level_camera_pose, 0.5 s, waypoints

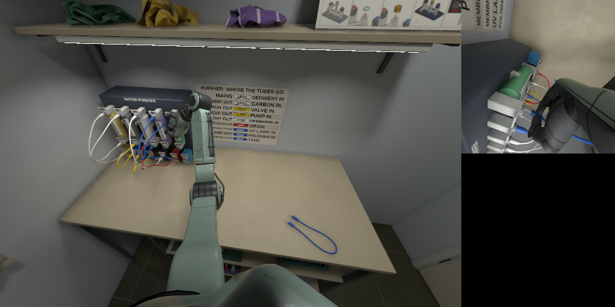R -315 414 657, -92 8 37, 4 99 -13, 0, tips 26 43 128, 25 67 131, 8 54 75, -14 52 67. Base. Head -54 43. Camera 756, 0 68 73, 100 0 0
R421604414408508537504599487000t500500500i500500500m500500500r500500500 B500500500 E500500

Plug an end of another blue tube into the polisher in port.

R421604413407508537504599487000t502515492i503487493m500501498r500501498
